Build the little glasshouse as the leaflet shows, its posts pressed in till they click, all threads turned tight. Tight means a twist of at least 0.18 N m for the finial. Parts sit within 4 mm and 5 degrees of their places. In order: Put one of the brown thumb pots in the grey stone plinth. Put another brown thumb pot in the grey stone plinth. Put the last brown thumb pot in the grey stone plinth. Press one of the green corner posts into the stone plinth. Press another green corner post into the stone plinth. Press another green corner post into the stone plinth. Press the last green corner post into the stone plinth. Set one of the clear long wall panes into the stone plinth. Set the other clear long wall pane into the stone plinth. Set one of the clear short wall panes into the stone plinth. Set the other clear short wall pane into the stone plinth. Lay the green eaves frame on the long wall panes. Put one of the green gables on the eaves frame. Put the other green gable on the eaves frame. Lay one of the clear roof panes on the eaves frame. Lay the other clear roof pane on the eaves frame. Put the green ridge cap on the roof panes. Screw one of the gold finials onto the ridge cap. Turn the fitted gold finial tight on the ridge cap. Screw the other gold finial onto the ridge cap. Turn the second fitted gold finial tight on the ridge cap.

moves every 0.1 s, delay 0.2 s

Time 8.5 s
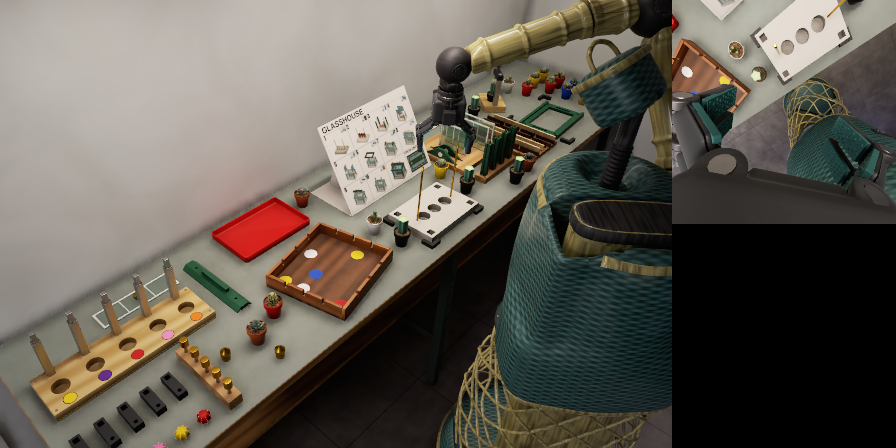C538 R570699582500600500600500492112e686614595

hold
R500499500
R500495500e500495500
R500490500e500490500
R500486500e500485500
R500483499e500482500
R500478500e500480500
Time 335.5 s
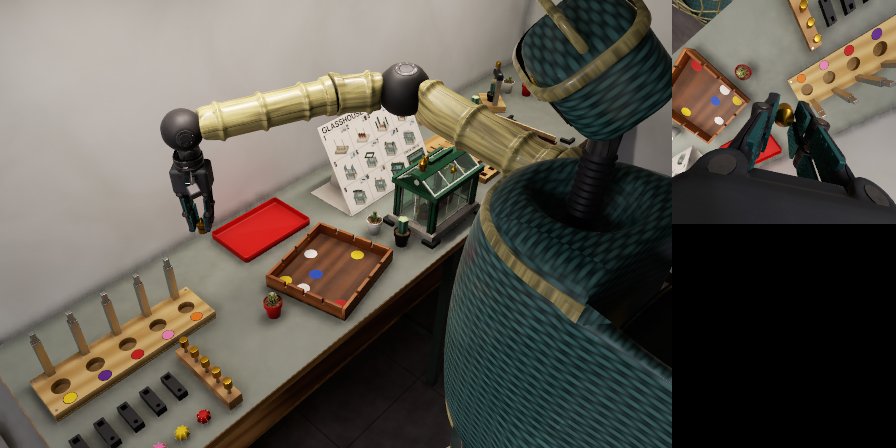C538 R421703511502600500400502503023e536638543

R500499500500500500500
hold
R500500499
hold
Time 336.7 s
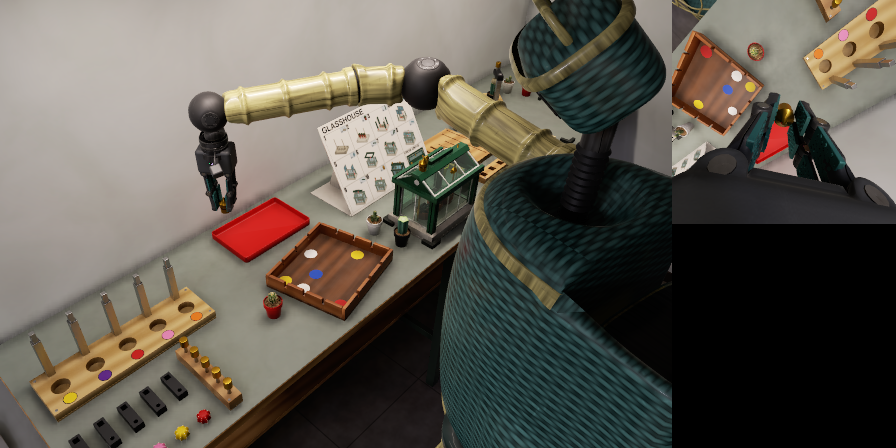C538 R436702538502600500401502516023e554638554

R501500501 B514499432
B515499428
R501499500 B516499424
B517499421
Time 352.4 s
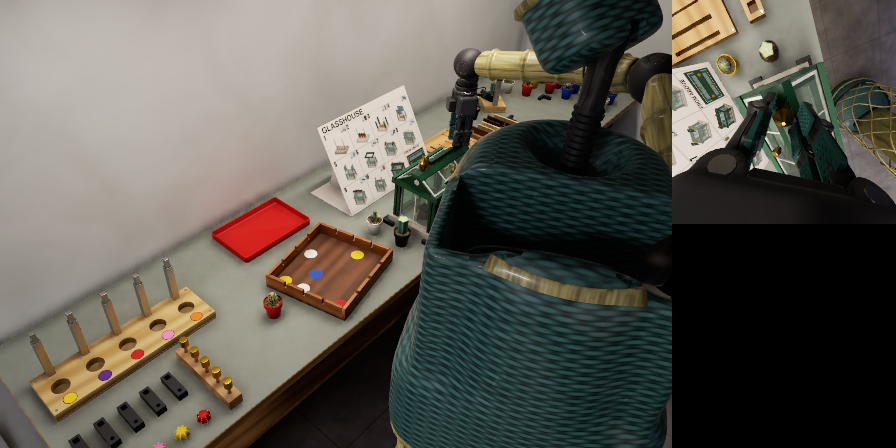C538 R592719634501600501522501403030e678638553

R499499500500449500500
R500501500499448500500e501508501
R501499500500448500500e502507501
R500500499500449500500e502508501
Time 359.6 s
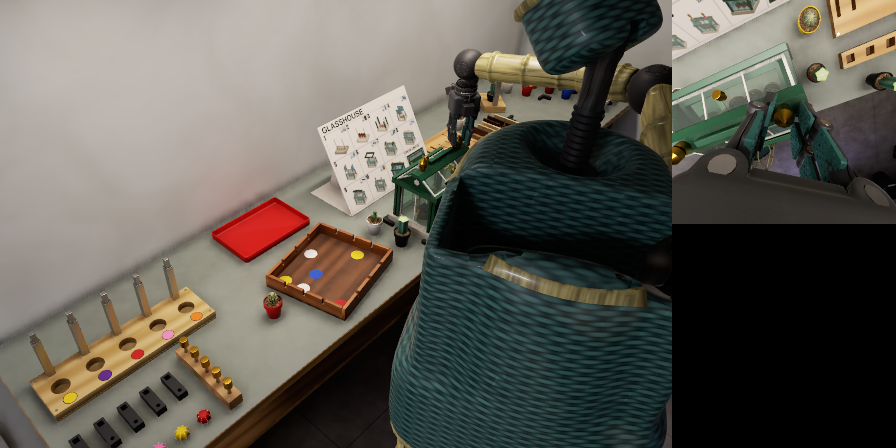C538 R591720634501600501595499533030e680645553

R500501500500448499500e499504501
R499500500500449500500e502507500
R500500499499449500500
R501499500500448500500e500504501
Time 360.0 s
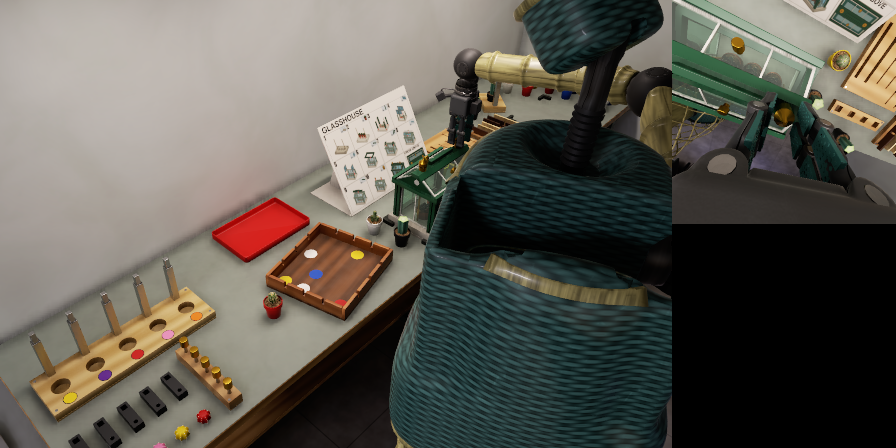C538 R591720634501600501544499590030e680648554

R500500500500448500500
R499501500500449500500e501506500
R499500500500449499500
R500500499500448499500e499504501
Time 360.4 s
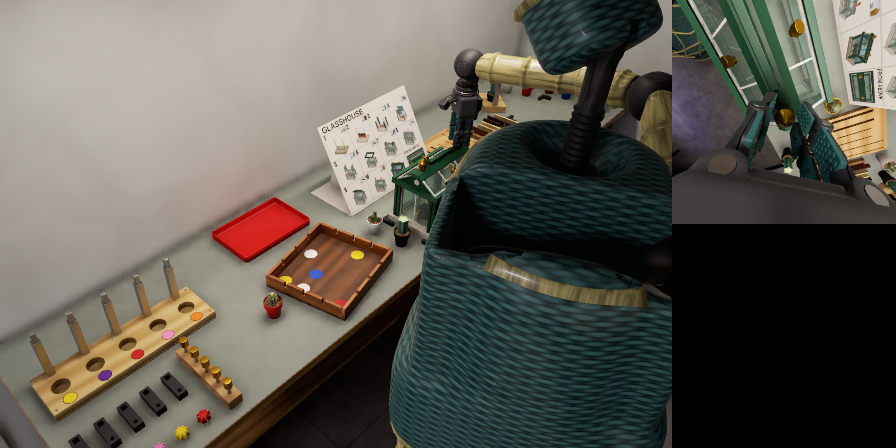C538 R592720634501600500477500597030e681648554

R500499500500448500500
R500500500499448500500e502505499
R500500500499448500500
R500501499500449500500e500504501
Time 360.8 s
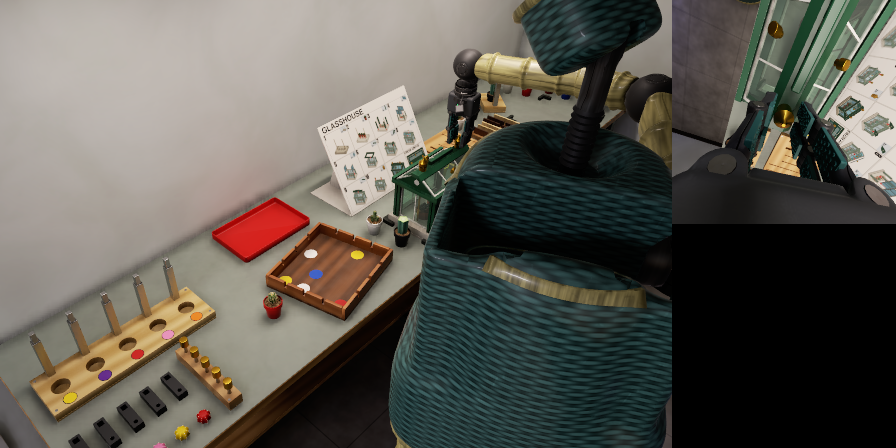C538 R592720634501600501410501544030e681650554

R500500500500449500500e501504500
R500500500500448499500e500503500
R500499500500455500470
R499500499500492500500e499502501
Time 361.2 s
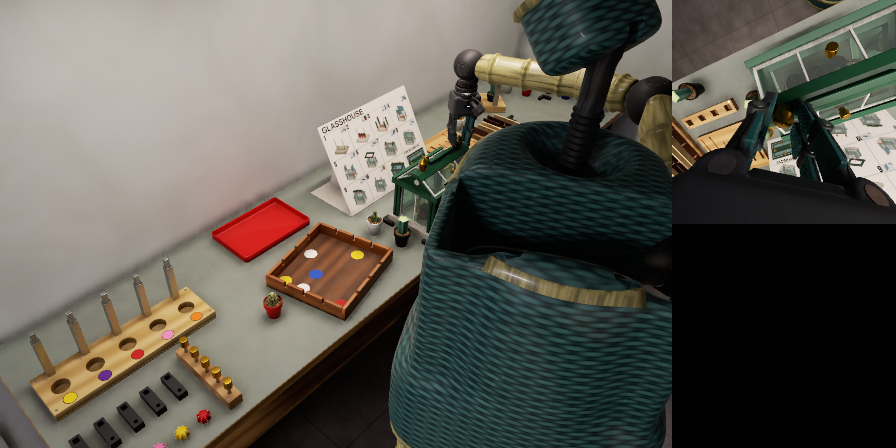C538 R592720634501600500405501468030e681651554

R500499500500531500500
R500500500500548500500e499498500
R500499500501552500500e500499500
R500499500501552500500
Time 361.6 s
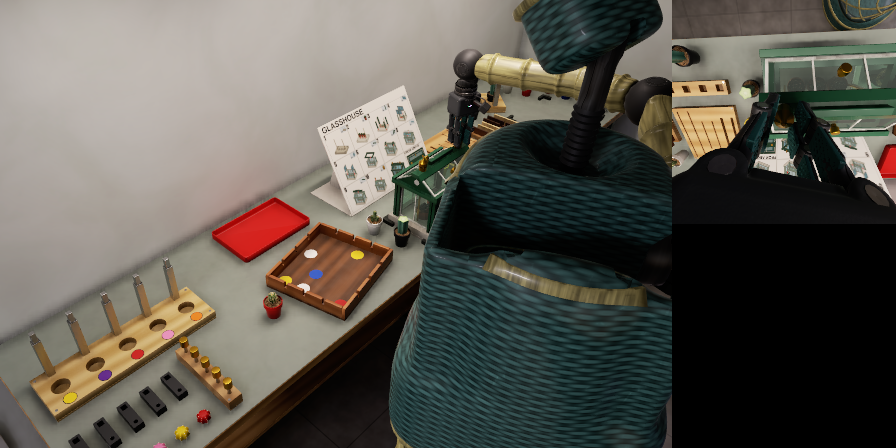C538 R591720634501600500404501472023e681651554

R500499500500552500500e499497500
R500499500500552500500e501499499
R500499500501552500500e500497500
R500499499501552500500e500496500
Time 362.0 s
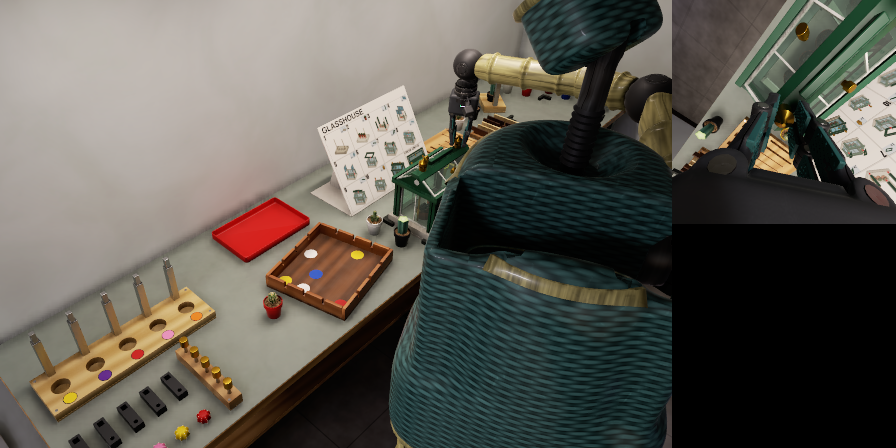C538 R591720634501600500413501549023e680650554

R500499499501552500500
R500499499501551501500e501496500
R500499499501551500500e502499499
R500499499501552500500
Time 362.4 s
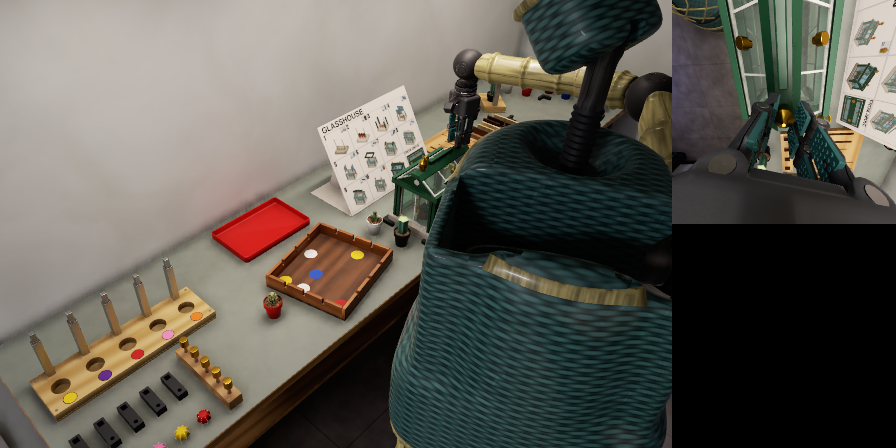C538 R591720634501600500464500593023e680649554

R500499499501552500500e501495499
R500499499501552500500
R500499499501552500500e501495499
R500499499501552500500
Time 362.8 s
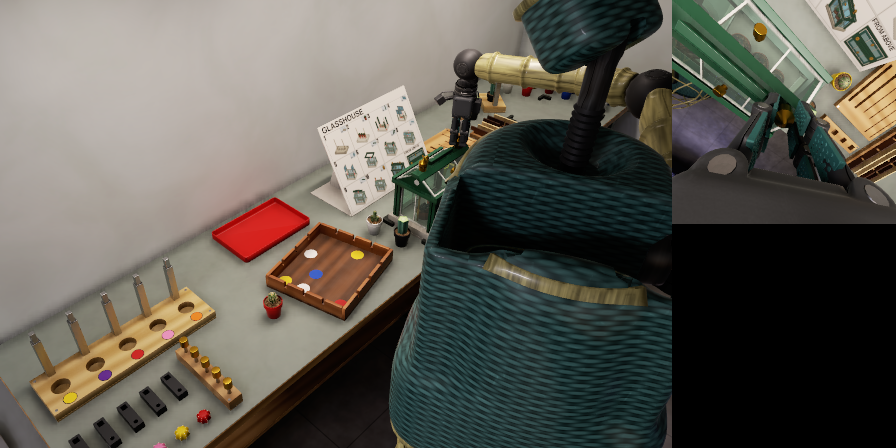C538 R591720634501600500540499592023e680647554

R500499499501551500500e499494500
R500499499500551500500e499496500
R500499499500552500500e500495499
R500499499500552500500e498494500
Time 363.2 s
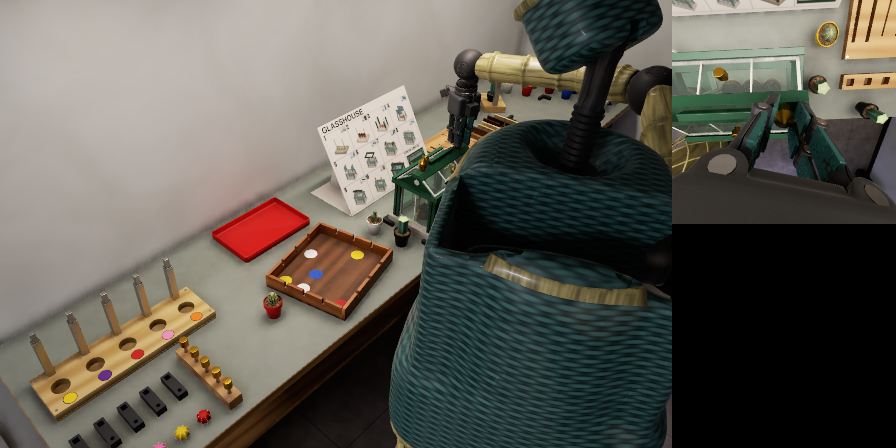C538 R592720634501600501596499527023e680645553

R500499499500551500500e499493499
R500499499501552500500e498492500
R500499499501552500500e498492500
R500499499501551500500e498494500
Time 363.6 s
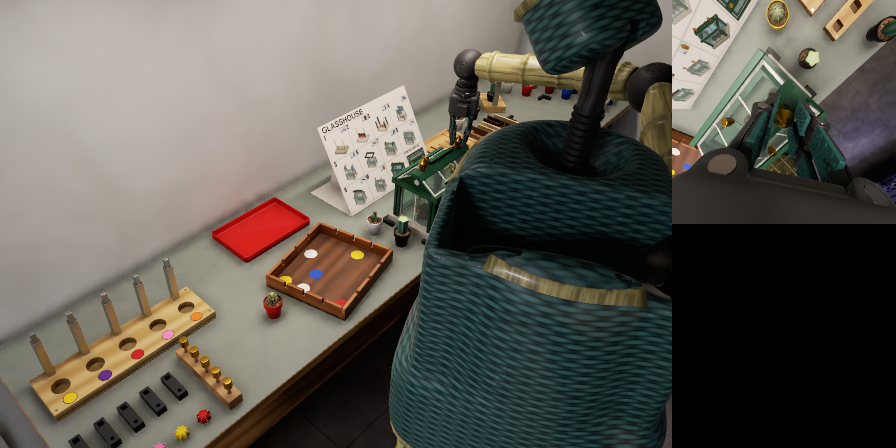C538 R592720634501600500587499451023e679642553

R499499499501552501500
R499499499501552501500e499491499
R499499499501551500500e499494499
R499498499501551500500
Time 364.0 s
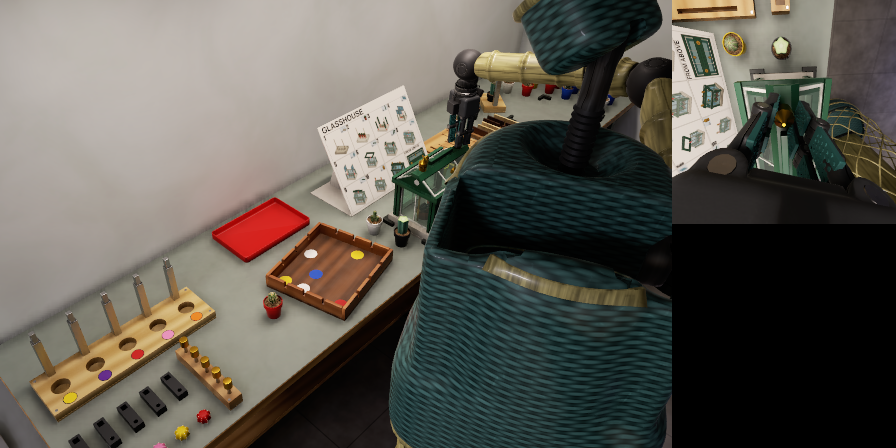C538 R592720634501600501536500407023e678639553

R499498499501548501500e498490499
R499498499501530500500
R500498499501511500500
hold
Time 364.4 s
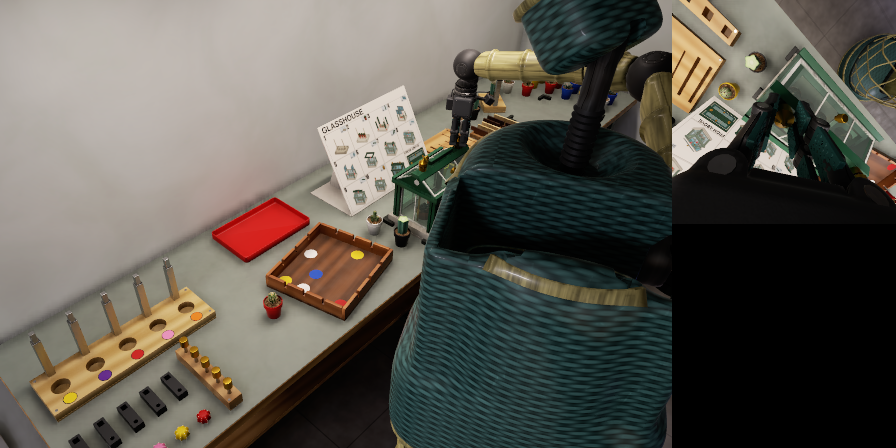C538 R592720634501600500457501410023e677635553

hold
R499498499500478500510e503505500
R499498499500456500507e503508501
R500499500500448500500e503509501
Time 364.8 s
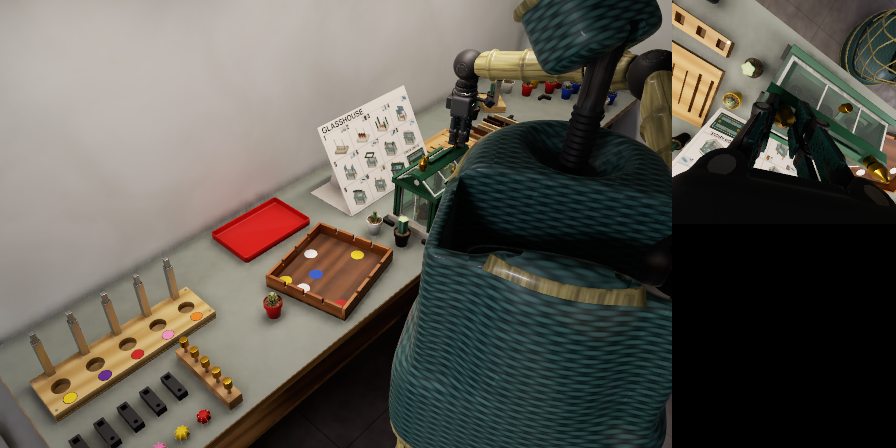C538 R592720634501600501456501410023e677636553

R500500500500448500500e503510501
R500501500500448500500e503510501
R500500500500448499500
R500499500500448499500e502506500
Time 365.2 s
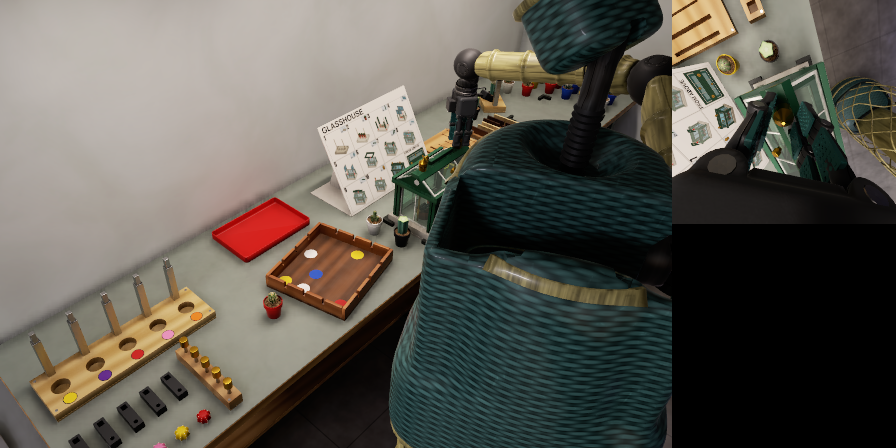C538 R592720634501600501522501402030e678639553

R500499500500449500500
R500501500499449500500e502507500
R500500500499449499500e500509501
R500501499500448499500
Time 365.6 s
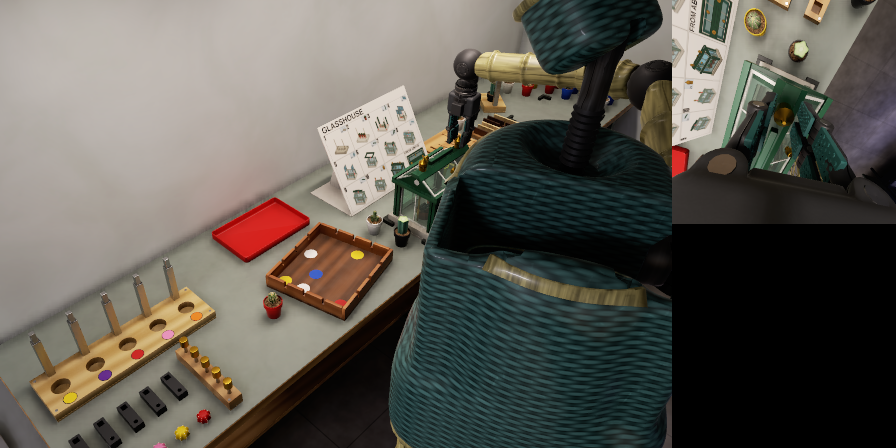C538 R592720634501600501589500455030e679642553

R500500500500448500500e502505500
R500499500500448500500e501507501
R500500500500449500500e501508501
R500500500500449500500
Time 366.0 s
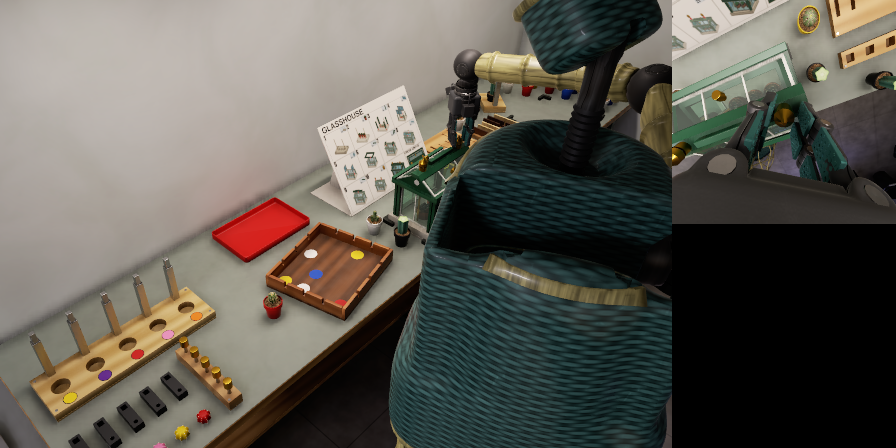C538 R591720634501600501597499523030e680644553

R500500500500448499500e501505500
R499499499500448499500
R499500499499449500500e499505501
R500499500499449500500e501507500
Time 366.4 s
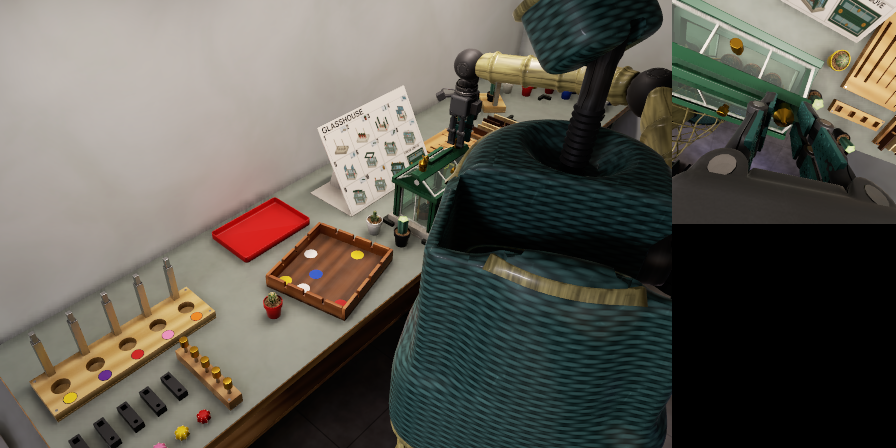C538 R591720634501600501544499590030e680647554

R501501500500448500500
R500500500500448500500e501504500
R499499500500449499500
R499500500500449499500e501503499
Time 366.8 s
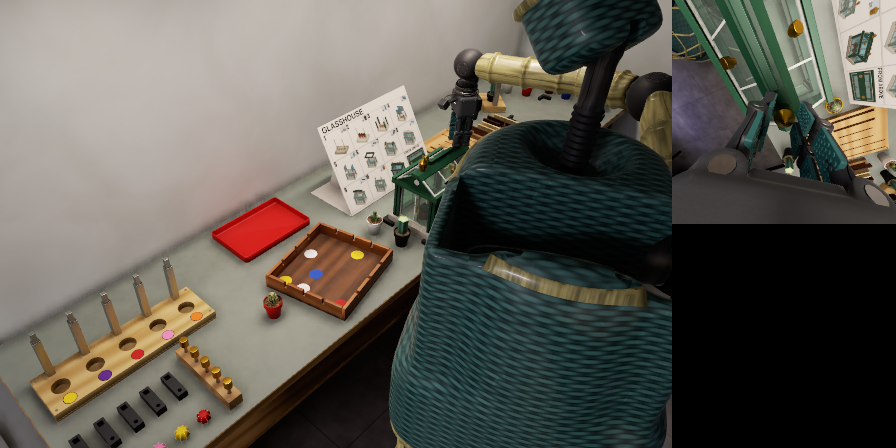C538 R592720634501600501468500595030e681649554

R500500500500448500500e500505501
R501501499499448500500e501504500
R501500500500449500500e501502500
R499500500500449500500e499503501
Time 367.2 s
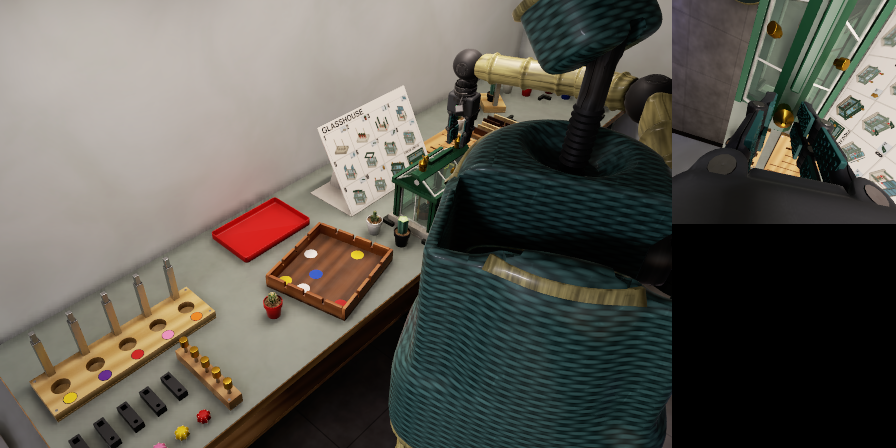C538 R591720634501600501415500553030e681650554

R499499500500449499500e500504500
R500499500500448500500
R500500499499455500470e500501500
R500499499500492500500
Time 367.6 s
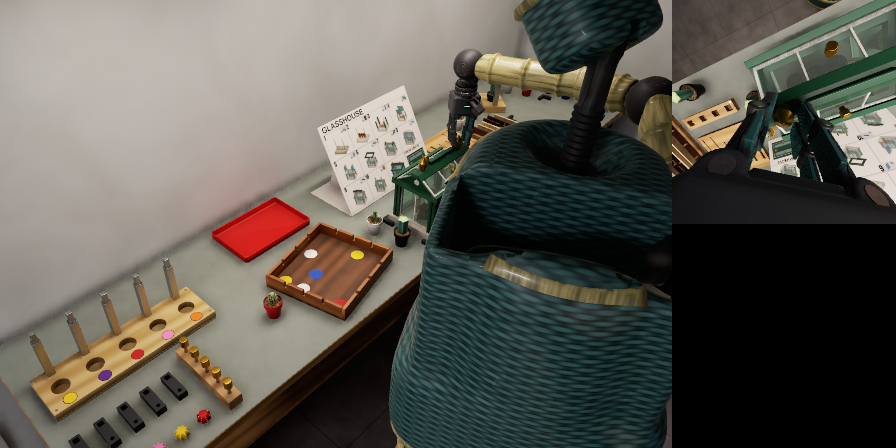C538 R591720634501600501405501468030e681652554

R499500500500530500500e499499500
R500500500500548500500e500501500
R500500500501551500500
R500499500501551500500e500497500
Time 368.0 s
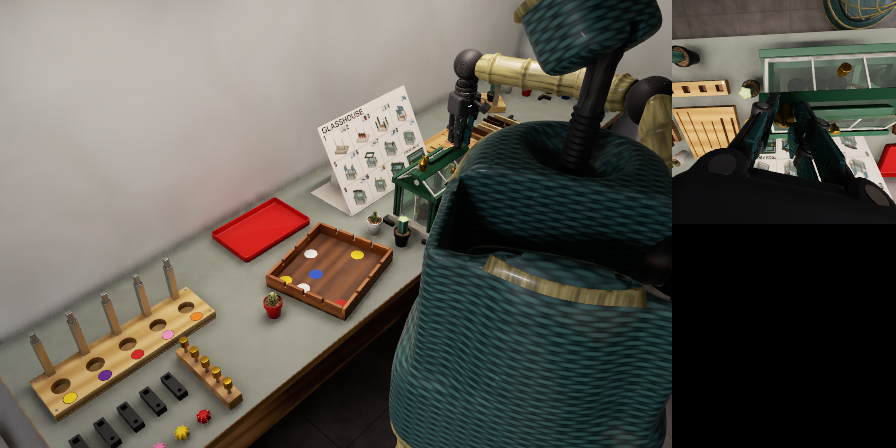C538 R592720634501600500407501463023e681651554

R500499500500551500500
R500499500500551500500e499497500
R500499500501550500500e500498500
R500499499501550500500e502498499
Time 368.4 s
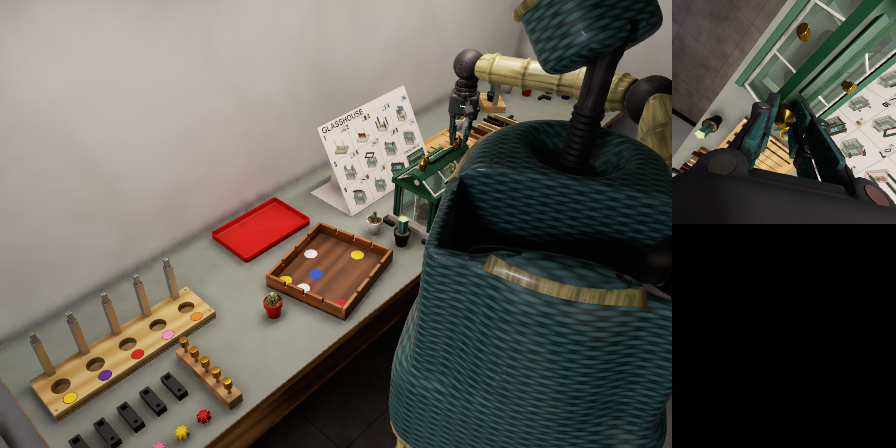C538 R591720634501600500412501547023e680650554

R500499499501551500500
R500499499501550500500e500497500
R500499499501550500500
R500499499501551501500e501497500
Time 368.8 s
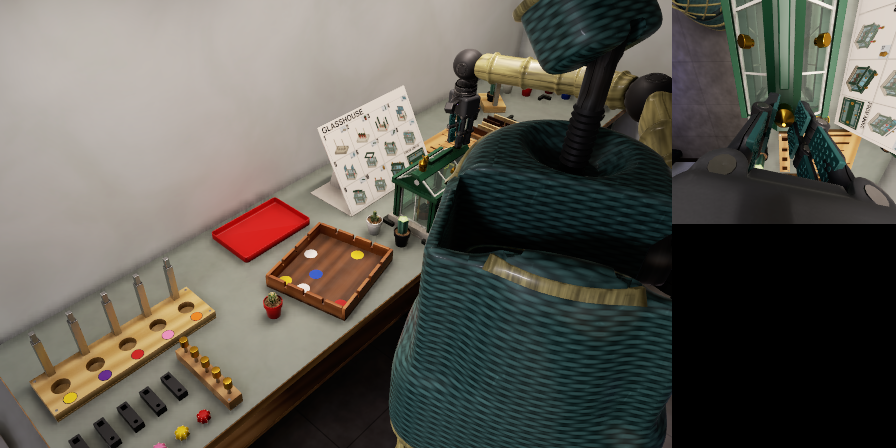C538 R591720634501600500469500595023e680649554

R500499499501551501500
R500499499501550500500e501496499
R500499499500550500500
R500499499500551500500e499496500
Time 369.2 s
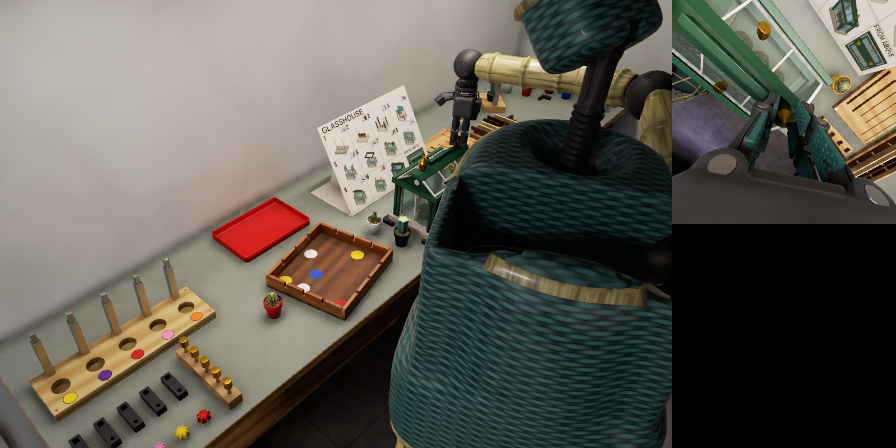C538 R591720634501600500535499594023e680647554

R500499499501551500500e500497500
R500499499501551500500
R500499499500551500500e498493500
R500499499500552500500e499497500
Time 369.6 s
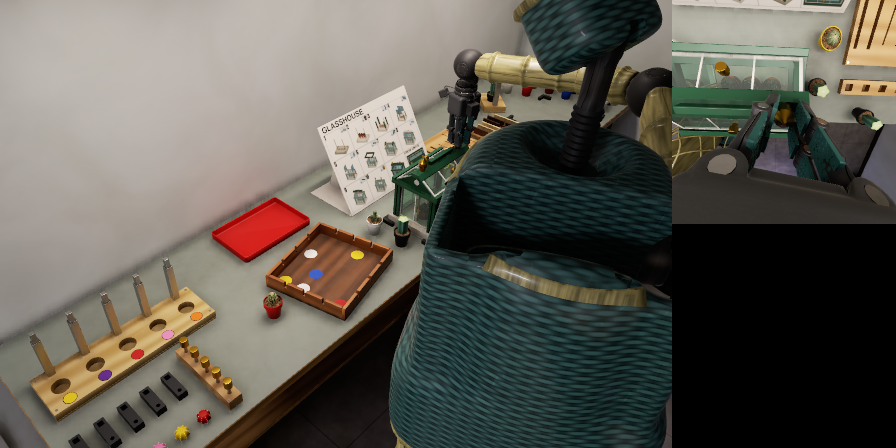C538 R592720634501600501594499535024e680645553

R500499499500552500500
R500499499500552501500e499495500
R500499499500551500500
R500499499500551500500e497492500
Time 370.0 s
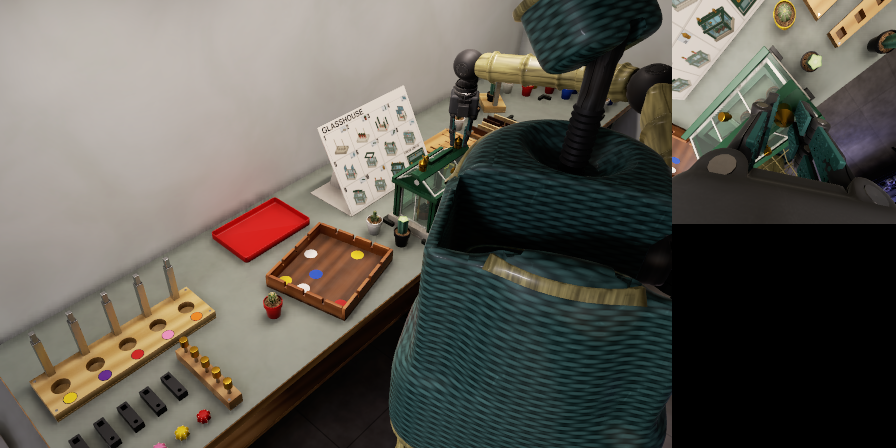C538 R592720634501600501595499469024e679643553

R500499499500552500500e498495500
R500499499500552500500
R500499499501552500500e497492500
R499499499501551500500
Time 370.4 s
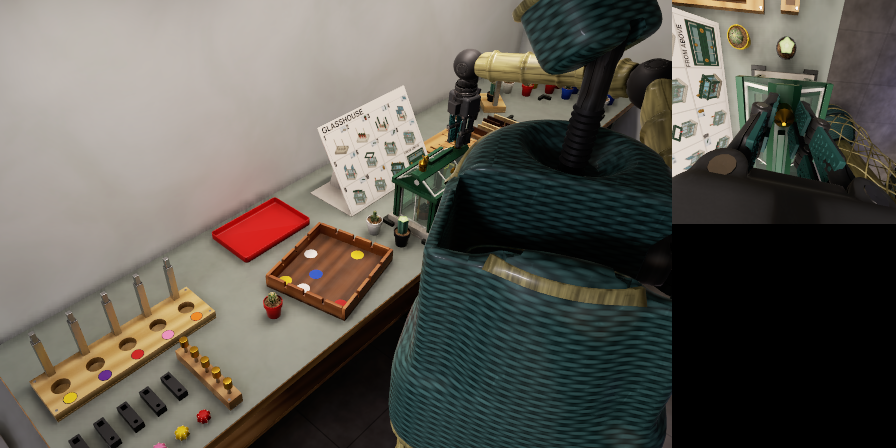C538 R592720634501600501538500408024e678639553

R499499499500538500500
R500499499500518500500e497490499
hold
hold
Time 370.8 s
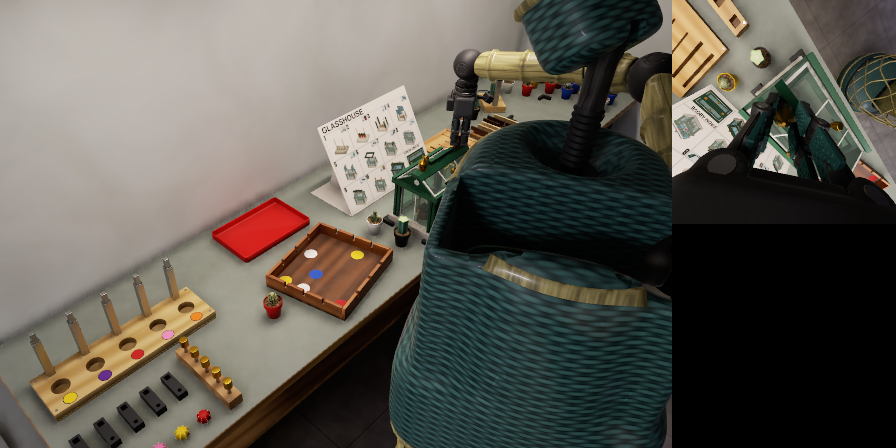C538 R592720634501600501480501402024e677636553

R500499499500496500510
R500499499500479500507
R500499499500460500500e504506500
R500499499500450500500e505512501
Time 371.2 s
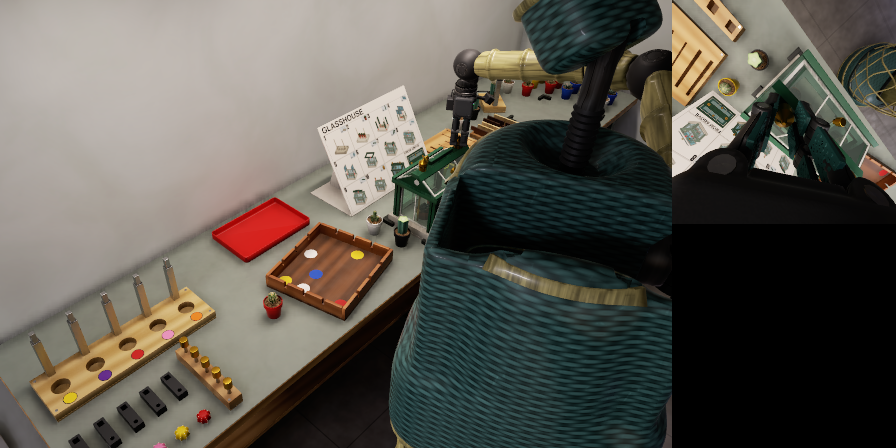C538 R592720634501600501482501402023e677635553

R500499499499448500500
R500500500499449499500e500507501
R499500500500449499500e502510501
R499501500500449500500
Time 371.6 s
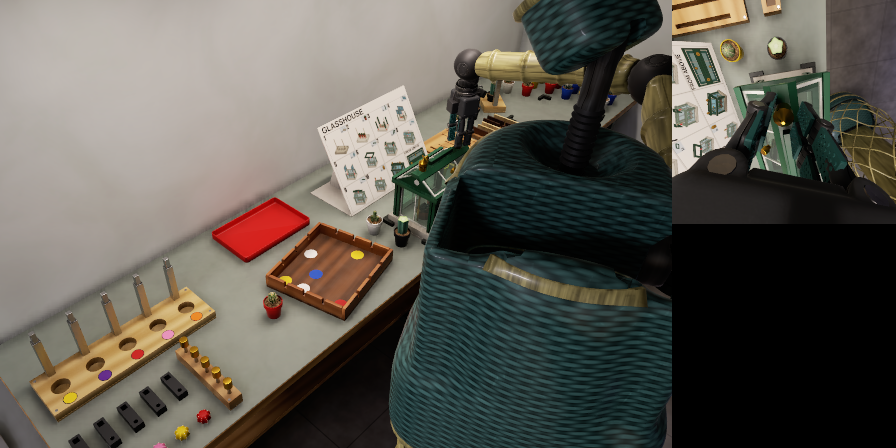C538 R592720634501600501543500410030e678638553

R500500500500450500500e503507500
R501499500500450500500
R500500499500450500500e501506501
R499500500500450499500e500507501
